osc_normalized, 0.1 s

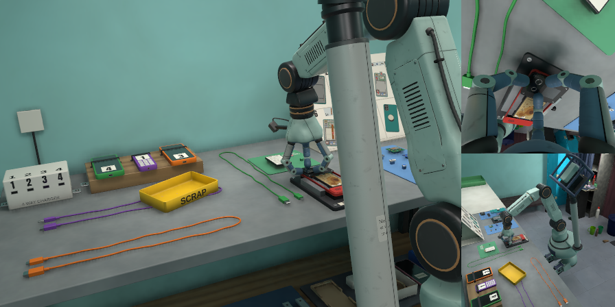R 460 -10 33, 0 -11 -99, 0 -99 11, 29, tips 0 -24 133, 19 11 133, -20 12 133. Base. Camera -443 540 440, 89 -33 -32, -37 -93 -6

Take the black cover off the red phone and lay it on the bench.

[0.000, 0.000, 0.000, 0.000, 0.000, 0.000, 0.80, 0.000, 0.000, 0.000, -0.006, -0.006, -0.006, 0.006, 0.000, -0.006, 0.000, 0.000, 0.000]
